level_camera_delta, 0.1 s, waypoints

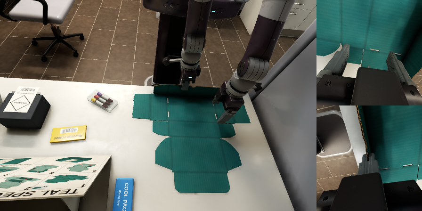R 173 543 475, 10 99 -1, 1 -1 -100, 3. L 296 527 347, -3 100 -2, -1 2 100, 84. Base. Camera 607, 8 83 56, 99 -10 0

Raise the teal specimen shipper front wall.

R501500499500500501497 L543482559501500497481 B500501500
